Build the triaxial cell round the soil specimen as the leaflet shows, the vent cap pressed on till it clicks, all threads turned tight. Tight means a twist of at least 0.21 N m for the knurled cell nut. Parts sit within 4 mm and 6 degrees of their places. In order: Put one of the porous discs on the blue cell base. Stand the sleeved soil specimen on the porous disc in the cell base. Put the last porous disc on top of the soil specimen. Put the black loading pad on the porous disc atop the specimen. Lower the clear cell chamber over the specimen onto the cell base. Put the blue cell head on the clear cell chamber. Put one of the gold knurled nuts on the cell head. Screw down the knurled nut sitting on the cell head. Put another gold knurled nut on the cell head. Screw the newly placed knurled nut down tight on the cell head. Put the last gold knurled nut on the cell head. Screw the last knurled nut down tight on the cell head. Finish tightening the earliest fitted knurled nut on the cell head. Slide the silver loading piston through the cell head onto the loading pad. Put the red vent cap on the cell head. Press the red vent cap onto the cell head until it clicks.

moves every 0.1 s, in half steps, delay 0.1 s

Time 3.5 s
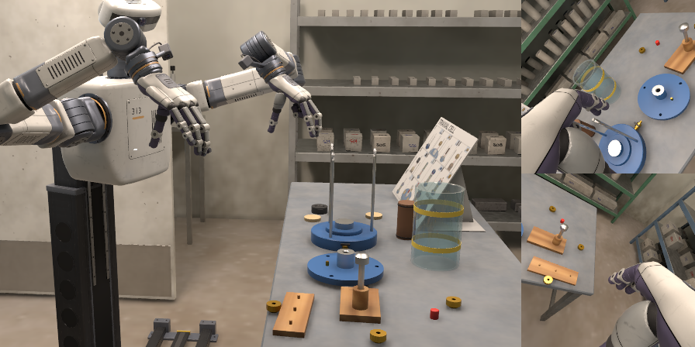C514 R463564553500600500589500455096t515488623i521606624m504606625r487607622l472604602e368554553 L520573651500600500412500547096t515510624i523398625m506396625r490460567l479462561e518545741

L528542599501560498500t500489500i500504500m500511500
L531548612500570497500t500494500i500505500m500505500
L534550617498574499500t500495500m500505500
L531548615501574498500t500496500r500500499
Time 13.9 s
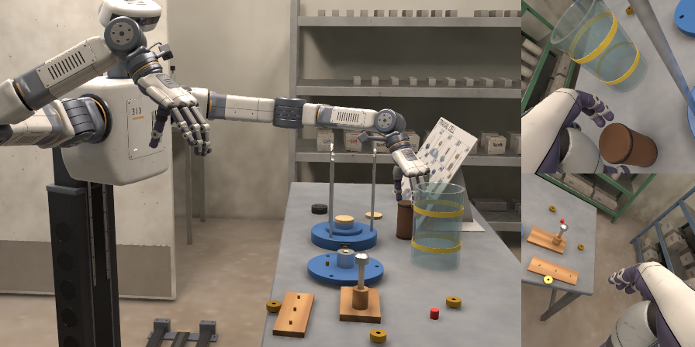C514 R463564553500600500589500455096t515488623i521606624m504606625r487607622l472604602e368554553 L599625675505600502457500590058t515490624i524416626m506417625r490460566l479461559e521574741

L500514500t500496500i500504500m500505500
Lt500496500i500504500m500505500
Lt500496500i500505500m500505500
Lt500496500i500505500m500505500
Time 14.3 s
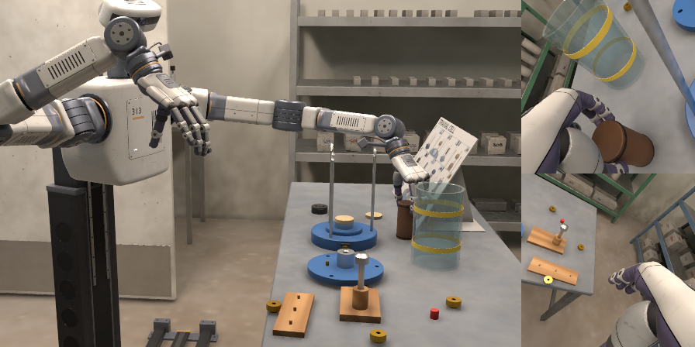C514 R463564553500600500589500455096t515488623i521606624m504606625r487607622l472604602e368554553 L599628675505600502457500590049t515485624i524420626m506422625r490460566l479461559e520576740

Lt500496500i500505500m500500499
Lt500499500i500501500m500501500
Lt501494499i500503499m500504499r500500499
Lt501488498i499506499m500508499r500500497l500500497
Lt501484497i499508498m500509497
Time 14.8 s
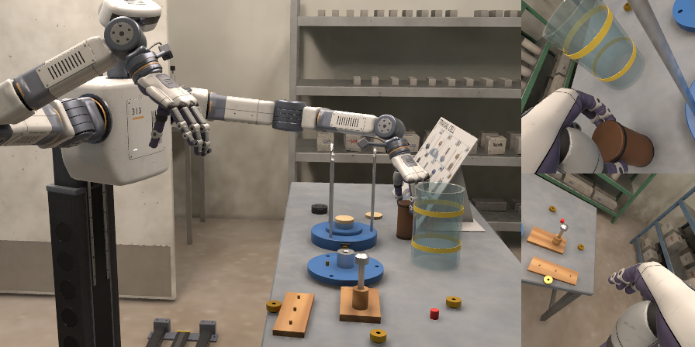C514 R463564553500600500589500455096t515488623i521606624m504606625r487607622l472604602e368554553 L599628675505600502457500590045t515484624i524423625m506424626r490460565l479461559e521576740

Li499508499r500500497l501500497
Lt501484498i499509499m500509498r500500497l501499498
Lt501484497l501499498
Lr500500497l500500498
Ll500500498
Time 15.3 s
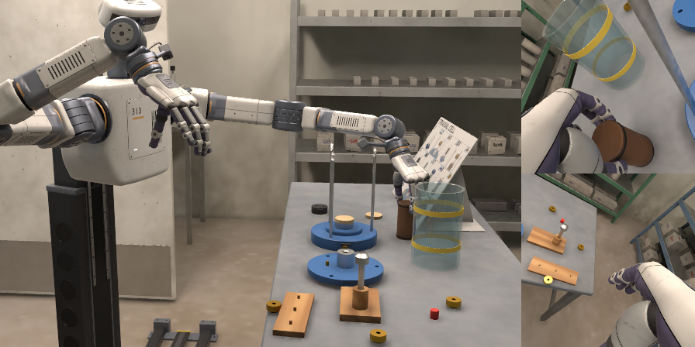C514 R463564553500600500589500455096t515488623i521606624m504606625r487607622l472604602e368554553 L599628675505600502457500590044t515483624i524424626m506424625r490460561l479460555e521576740

Lr500499497l500500498
hold
L497482500500504500500r500499498l500499498
L493452502500512500500e501474506
L479426514500526500500e500466523
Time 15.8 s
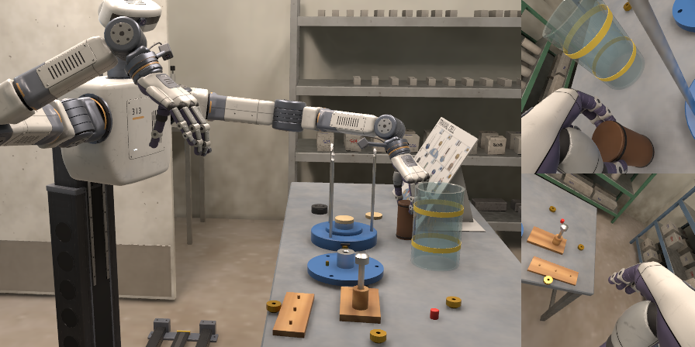C514 R463564553500600500589500455096t515488623i521606624m504606625r487607622l472604602e368554553 L599628675504600503457500590044t515483624i524425626m506425625r490459558l479460552e520576740

L452420534500540500500r500499499l500499499e497468554
L430434549500556500500e491484572
L423450554500570500500e494488559
L423464554499580502500r499499499e493494541
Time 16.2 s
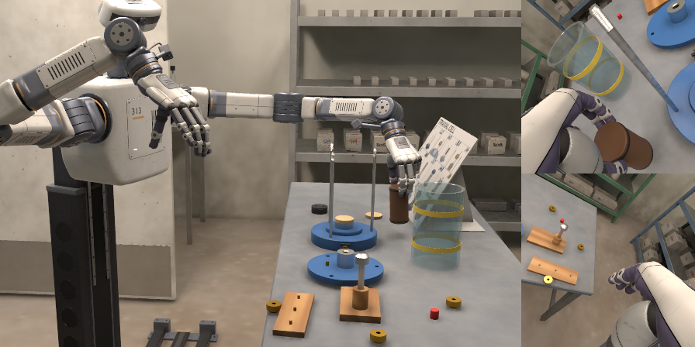C514 R463564553500600500589500455096t515488623i521606624m504606625r487607622l472604602e368554553 L592615680505600502479499598043t515483624i524425626m507425626r490458556l478458551e520571748

L419472556499582502500e491496539
L419474553499574502500
L427478549500562500500
L448484535502542501500
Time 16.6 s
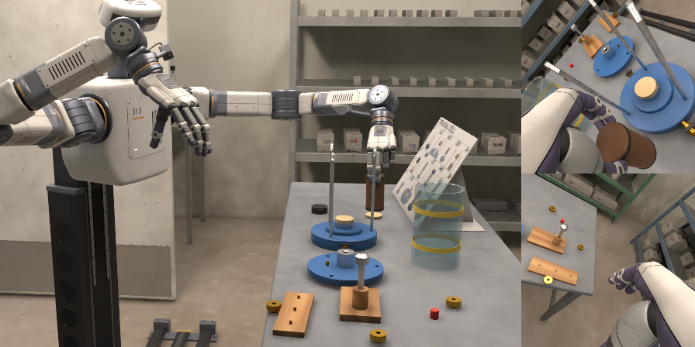C514 R463564553500600500589500455096t515488623i521606624m504606625r487607622l472604602e368554553 L577610690506600498529500596043t515483624i524424626m507425626r490457556l478458551e518570757

L472492519
L491496505500506503500
hold
hold
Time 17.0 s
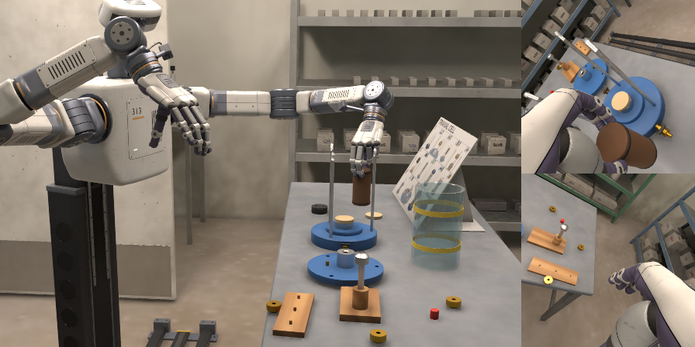C514 R463564553500600500589500455096t515488623i521606624m504606625r487607622l472604602e368554553 L571608694505600498546500589043t515483624i524424626m506425626r490457556l478458551e517570761

L484496475
L471496446500500503500
L459494421
L455494412e507500472
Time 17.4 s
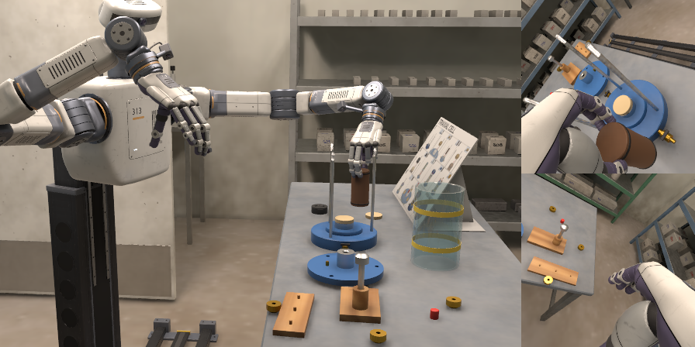C514 R463564553500600500589500455096t515488623i521606624m504606625r487607622l472604602e368554553 L569608692504600497546500589043t515483624i524425626m506425626r490457556l478458551e518571760

L452492410499500502500e508494471
L454492414
L461496430497500503500
L471500446
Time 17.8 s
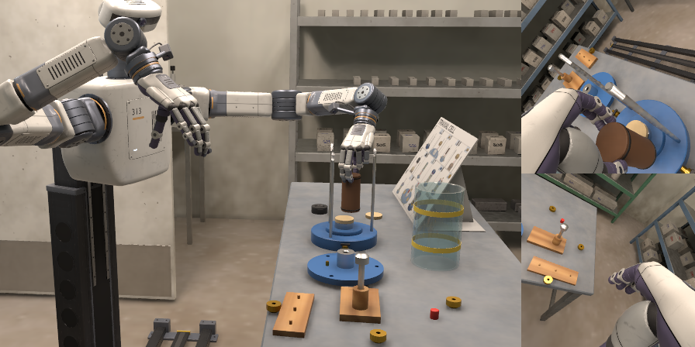C514 R463564553500600500589500455096t515488623i521606624m504606625r487607622l472604602e368555553 L560607674503600497546501589043t515483624i524425626m506425626r490457556l478458551e519571754

L484510469
L493518487500500500500t501488498i499506499m500506498
L497516497t500496500i500502500m500502500
Lt500501500i500499500m500499500
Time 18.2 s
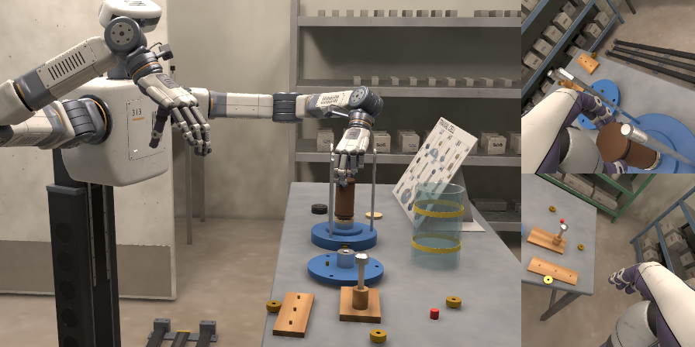C514 R463564553500600500589500455096t515488623i521606624m504606625r487607622l472604602e368555553 L556608666502600497546502589043t515483624i524425626m506425626r490457556l478458551e520572750

Lt500503500i500497500m500497500
L500502500t500504500i500495500m500495500
Lt500511500i500489500m500487500r500500503l500502504
Lt500509500m500490500r500501504l500501503
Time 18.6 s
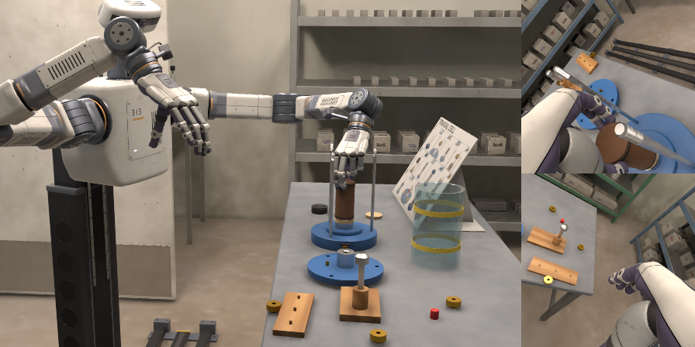C514 R463564553500600500589500455096t515488623i521606624m504606625r487607622l472604602e368555553 L556610666502600497546502589050t515486624i524422626m506422626r490457556l478458551e520573750

Lt500505500r500502507l501502506
Lr500501504
L500484503r500499504l500500503
L502454504r500500502l500500502
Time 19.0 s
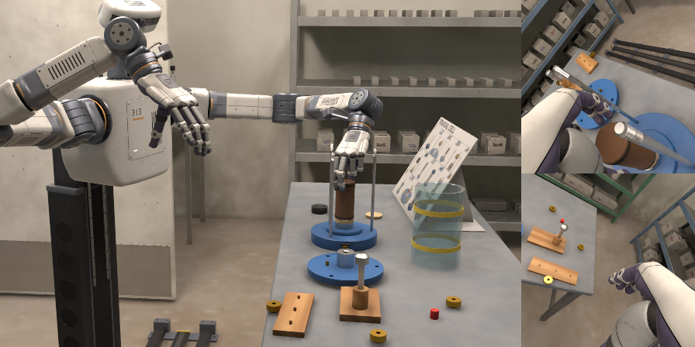C514 R463564553500600500589500455096t515488623i521606624m504606625r487607622l472604602e368555553 L556610666502600497546502589067t515494624i524413626m507412626r490459561l478460555e520573750

L513436526r500500502
L531444561l501501502e498468522
L549466593r500500501l501500501
L558484610r500501501l501500501
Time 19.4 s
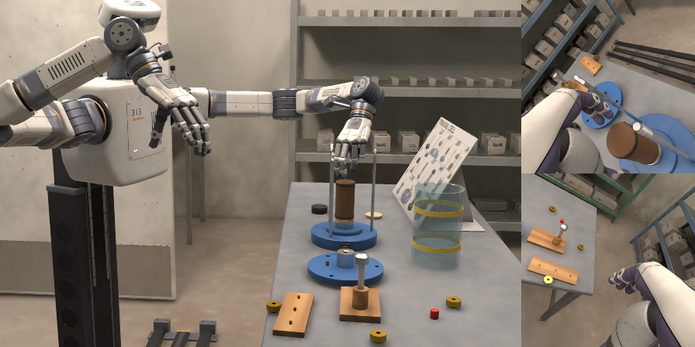C514 R463564553500600500589500455096t515488623i521606624m504606625r487607622l472604602e368555553 L557602669502600497546502589067t515494624i524412626m507412626r490459564l478460558e520569752

L558500610500496500500t500497500m500501500r500501501
L559516609500488500500t501492500i500503500m500504499r500501499l500500499
L555536604501480498500t500497500i500501500m500502500r500500501l500501500e486510546
L552552598501474498500t500492500i500504500m500505500r500500499l500500499e485512547
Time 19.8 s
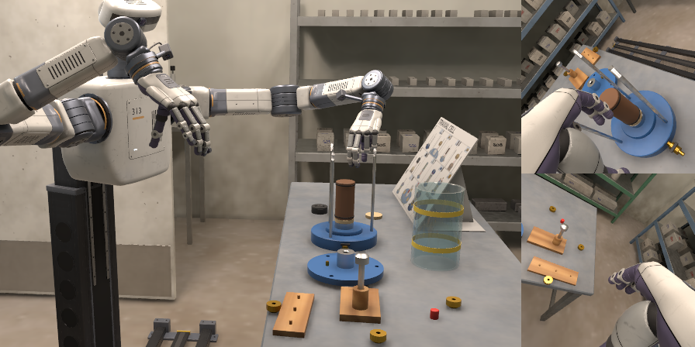C514 R463564553500600500589500455096t515488623i521606624m504606625r487607622l472604602e368554553 L569600691502600497543502590063t515491624i524413626m506413625r490460565l479461559e518568759

L549566596503470497500t500503500i500500499m500499500r500500501l500500501
L547572592501464498500
L543578584503464497500i500499500
L538586574501468498500
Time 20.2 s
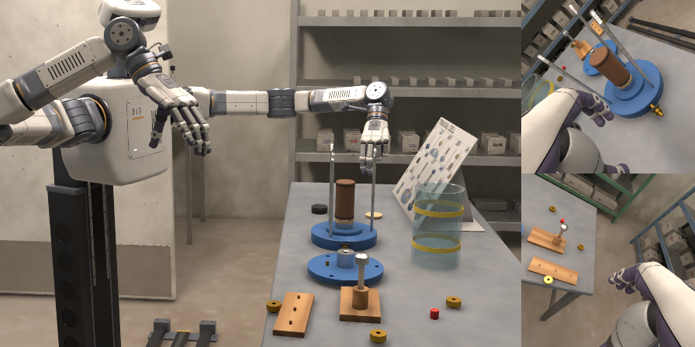C514 R463564553500600500589500455096t515488623i521606624m504606625r487607622l472604602e368554553 L578611709504600498526501597060t515490625i524415625m507415625r490460566l478461559e515571768

L530588555501476498500
L518582532501484498500
L507560511
L500532503e497504503
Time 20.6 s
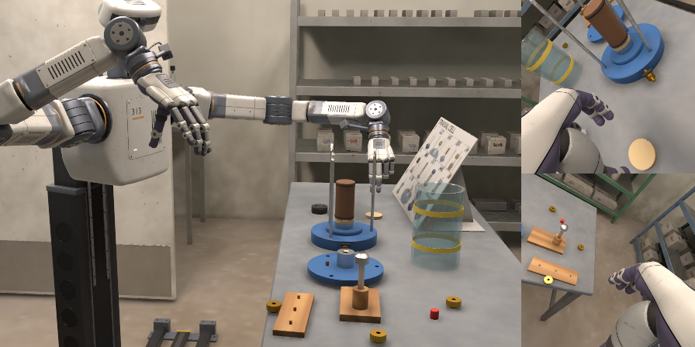C514 R463564553500600500589500455096t515488623i521606624m504606625r487607622l472604602e368554553 L584627721504600499509500600063t515492624i524414625m507414625r490460566l478461560e512577772

hold
hold
hold
L501524498
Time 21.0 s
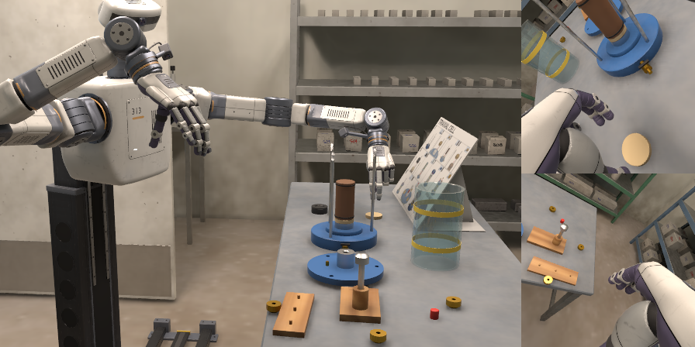C514 R463564553500600500589500455096t515488623i521606624m504606625r487607622l472604602e368554553 L584631721505600500508500600063t515492624i524414625m507414625r490460566l478461560e512578773

L501548498498500499500
L498564499
L500560500t500495500i500505500m500505500
L500554500
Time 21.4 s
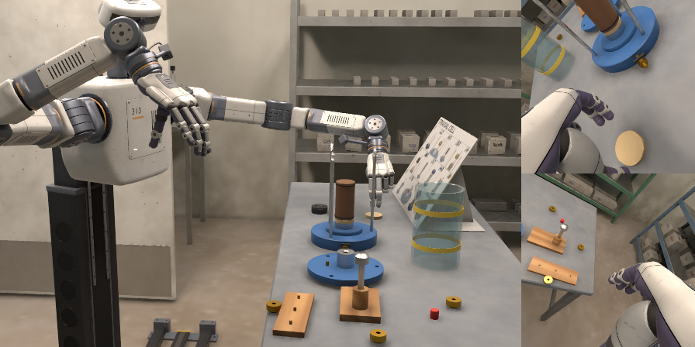C514 R463564553500600500589500455096t515488623i521606624m504606625r487607622l472604602e368554553 L585638721505600499508500600063t515492624i524414625m507414625r490460566l478461560e512581772

L498548499t500495500i500505500m500505500
L500530500t500496500i500505500m500505500
L500514500t500496500i500505500m500505500
Lt500496500i500505500m500505500
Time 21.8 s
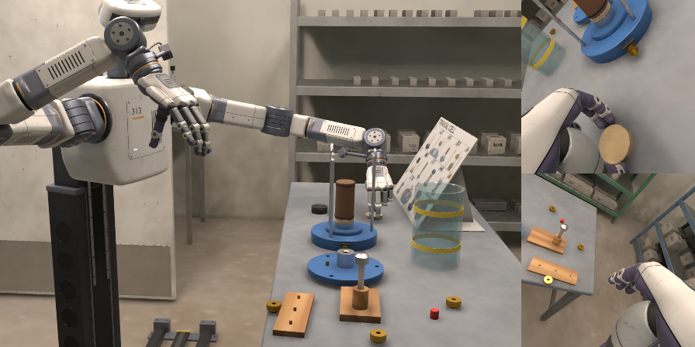C514 R463564553500600500589500455096t515488623i521606624m504606625r487607622l472604602e368554553 L584647721505600499508501600052t515487624i524420625m506420625r490460566l478461560e512585770

Lt500496500i500505500m500505500
Lt500496500i500505500m500505500
Lt500501500i500506500m499500500
Lt500499500i500501500m500501500
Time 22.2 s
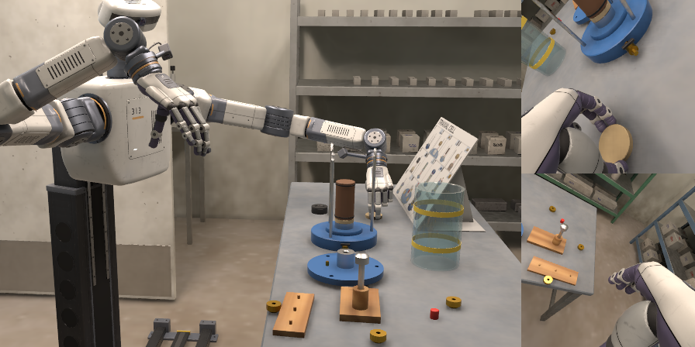C514 R462564553500600500589500455096t515488623i521606624m504606625r487607622l472604602e368554553 L585647721506600499508501600044t515485625i524425626m506425625r490460566l478461560e512585770

Lt500493499i499503499m500503499r500500499l501500499
Lt501486498i499505499m500506499r500500497l501500497
Lt501483497i499507498m500507498
Lt501485498i499507499r500500497
